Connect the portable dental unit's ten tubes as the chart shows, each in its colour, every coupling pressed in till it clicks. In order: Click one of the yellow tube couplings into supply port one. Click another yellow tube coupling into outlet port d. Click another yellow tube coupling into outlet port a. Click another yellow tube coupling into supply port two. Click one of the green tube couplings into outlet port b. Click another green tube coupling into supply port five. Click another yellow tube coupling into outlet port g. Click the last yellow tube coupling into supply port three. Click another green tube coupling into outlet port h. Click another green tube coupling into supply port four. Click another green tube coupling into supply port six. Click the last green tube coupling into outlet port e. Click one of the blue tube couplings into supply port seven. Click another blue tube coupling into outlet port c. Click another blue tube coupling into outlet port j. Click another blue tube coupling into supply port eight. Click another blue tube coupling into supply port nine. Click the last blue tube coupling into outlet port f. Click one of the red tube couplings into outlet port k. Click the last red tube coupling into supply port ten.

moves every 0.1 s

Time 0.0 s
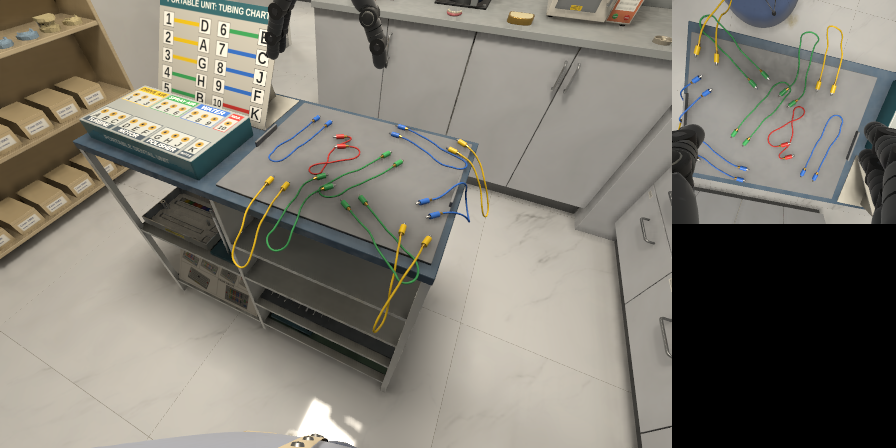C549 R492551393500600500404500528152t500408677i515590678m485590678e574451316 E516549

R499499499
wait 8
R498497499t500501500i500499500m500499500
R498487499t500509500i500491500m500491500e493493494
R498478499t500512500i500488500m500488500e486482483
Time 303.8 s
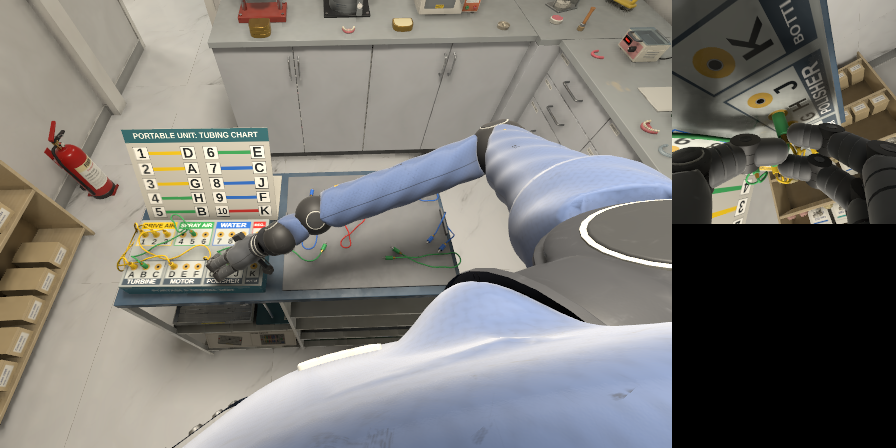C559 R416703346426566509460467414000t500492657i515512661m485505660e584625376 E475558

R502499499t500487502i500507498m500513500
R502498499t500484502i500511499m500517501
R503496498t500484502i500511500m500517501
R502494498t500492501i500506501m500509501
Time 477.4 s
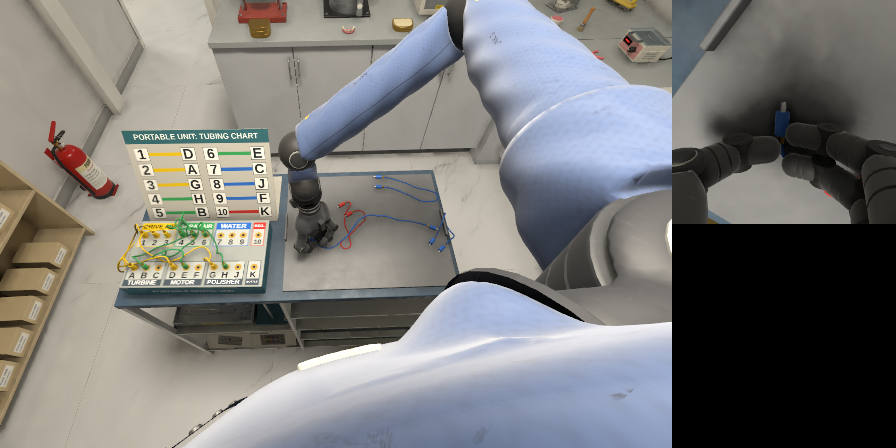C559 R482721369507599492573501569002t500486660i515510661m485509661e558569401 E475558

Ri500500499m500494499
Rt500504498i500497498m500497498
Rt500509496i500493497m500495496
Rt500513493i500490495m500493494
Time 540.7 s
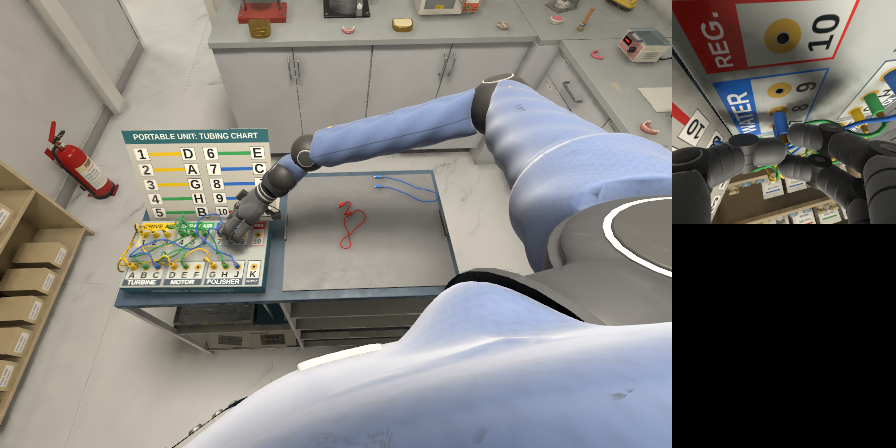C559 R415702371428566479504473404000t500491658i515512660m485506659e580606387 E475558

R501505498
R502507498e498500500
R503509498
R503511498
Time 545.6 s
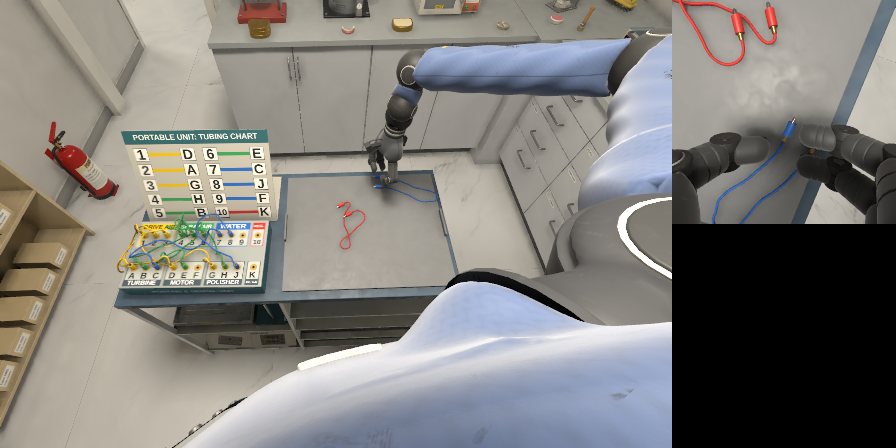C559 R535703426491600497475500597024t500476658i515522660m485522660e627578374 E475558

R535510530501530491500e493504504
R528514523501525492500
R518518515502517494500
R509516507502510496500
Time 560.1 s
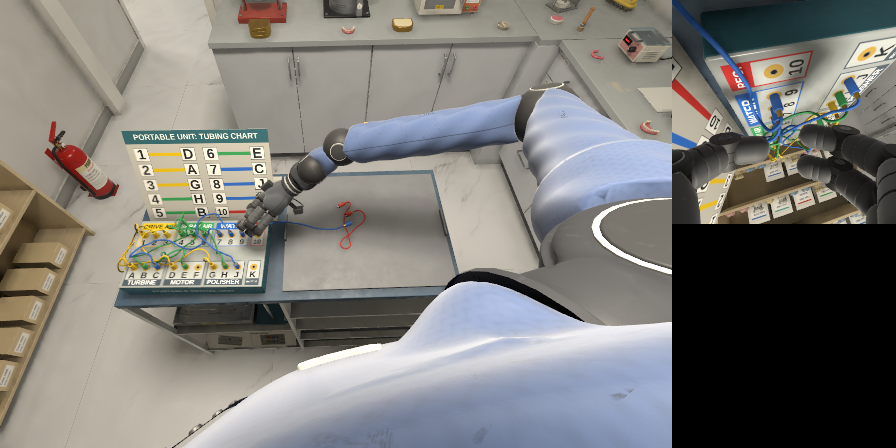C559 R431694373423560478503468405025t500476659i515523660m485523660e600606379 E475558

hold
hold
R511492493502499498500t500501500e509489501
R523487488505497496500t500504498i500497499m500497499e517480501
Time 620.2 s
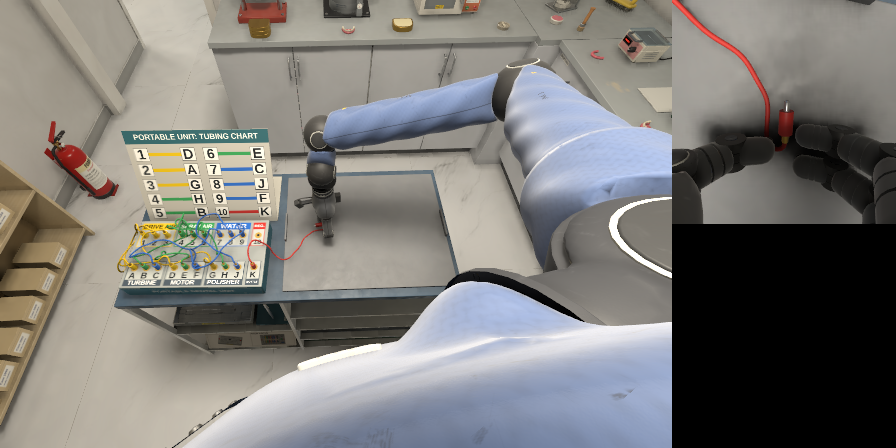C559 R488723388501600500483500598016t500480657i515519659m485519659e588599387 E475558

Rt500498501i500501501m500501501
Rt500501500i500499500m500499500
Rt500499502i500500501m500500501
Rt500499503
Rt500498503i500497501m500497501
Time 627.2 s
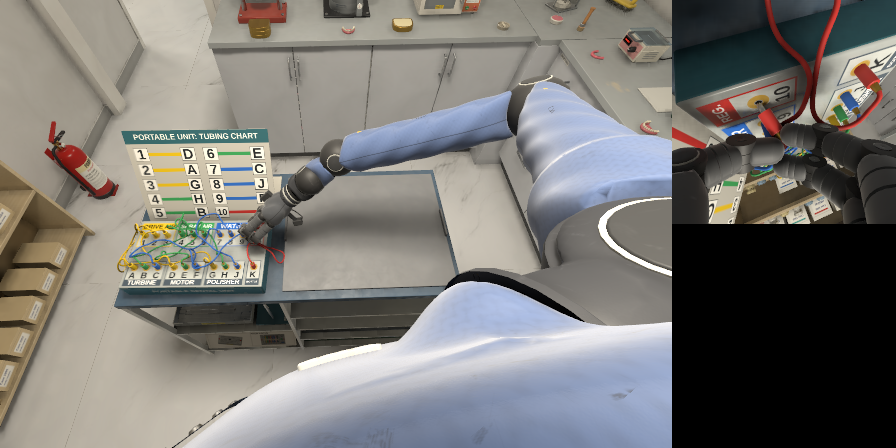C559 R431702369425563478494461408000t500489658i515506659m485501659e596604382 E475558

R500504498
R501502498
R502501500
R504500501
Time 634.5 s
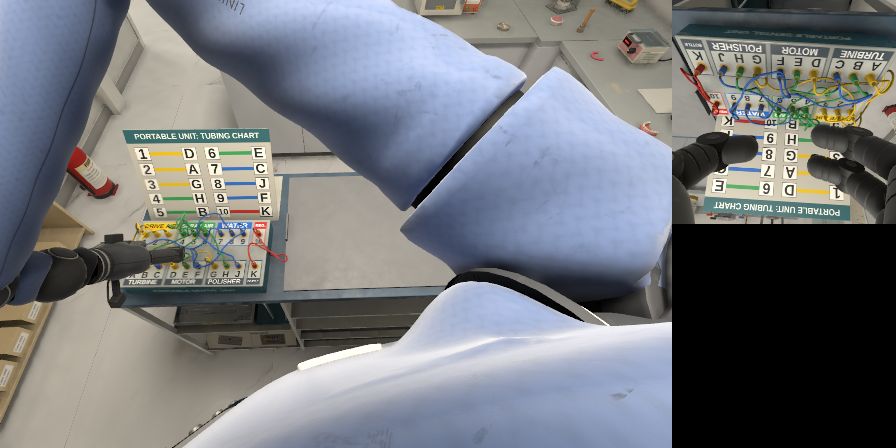C559 R395663333501583556400501500045t500466659i515533660m485533660e443525352 E475558

hold
hold
hold
hold
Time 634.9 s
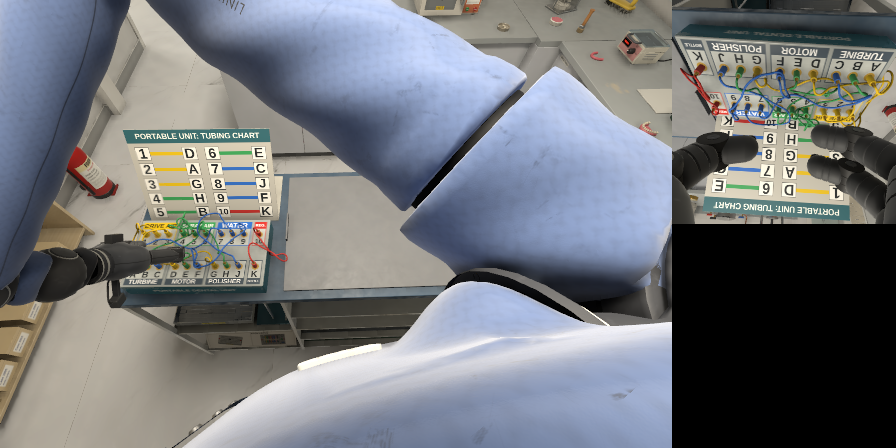C559 R395663333501583556400501500045t500466659i515533660m485533660e443525352 E475558

hold
hold
hold
hold
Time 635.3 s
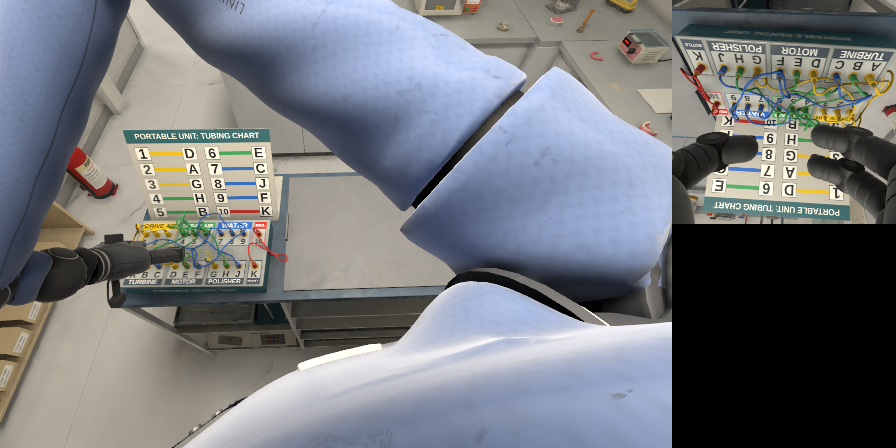C559 R395663333501583556400501500045t500466659i515533660m485533660e443525352 E475558

done
